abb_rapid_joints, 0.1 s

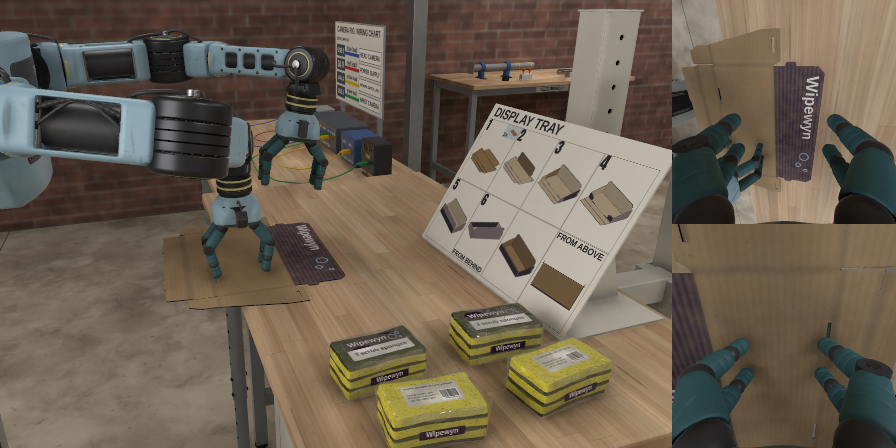R joints 85 27 -103 104 -98 76 80, 416 -51 16, 0 0 -100, -100 3 0, 70, tips 19 -43 131, 19 43 131, -19 43 131, -19 -43 131. L joints 92 11 -93 56 -80 97 42, 545 72 127, -18 1 -98, 98 -3 -18, 89, tips 19 53 131, 19 -53 131, -19 -53 131, -19 53 131. Torso joints 781. Base. Camera 277 -1018 460, 29 89 -36, 95 -32 -1
T_ROB_R: MoveAbsJ [85.5,26.6,-103.0,103.7,-97.9,76.4,80.3], vmax, fine, tool0;
T_ROB_R: g_MoveTo 69.8;
T_ROB_R: Set_thumb [18.7,-43.1,131.0];
T_ROB_R: Set_index [18.6,42.9,130.9];
T_ROB_R: Set_middle [-18.6,43.0,130.9];
T_ROB_R: Set_ring [-18.6,-43.0,130.9];
T_ROB_L: MoveAbsJ [92.2,11.4,-92.9,55.5,-79.9,96.8,42.4], vmax, fine, tool0;
T_ROB_L: g_MoveTo 89.4;
T_ROB_L: Set_thumb [18.7,52.8,131.3];
T_ROB_L: Set_index [18.6,-52.7,131.1];
T_ROB_L: Set_middle [-18.6,-52.8,131.2];
T_ROB_L: Set_ring [-18.6,52.6,130.9];
Set_torso [780.5];
Set_base [0.0,0.0,0.0];

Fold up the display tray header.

T_ROB_R: MoveAbsJ [85.6,27.0,-103.8,105.4,-100.6,75.5,82.3], vmax, fine, tool0;
T_ROB_R: g_MoveTo 69.2;
T_ROB_R: Set_thumb [18.7,-42.4,131.1];
T_ROB_R: Set_index [18.6,42.7,131.5];
T_ROB_R: Set_middle [-18.6,43.7,131.7];
T_ROB_R: Set_ring [-18.6,-42.7,131.5];
T_ROB_L: MoveAbsJ [92.1,11.3,-92.9,55.4,-79.9,96.7,42.3], vmax, fine, tool0;
T_ROB_L: g_MoveTo 89.8;
T_ROB_L: Set_thumb [18.7,53.0,131.2];
T_ROB_L: Set_index [18.6,-53.1,131.1];
T_ROB_L: Set_middle [-18.6,-53.1,131.1];
T_ROB_L: Set_ring [-18.6,52.9,130.8];
Set_base [0.1,0.0,0.0];
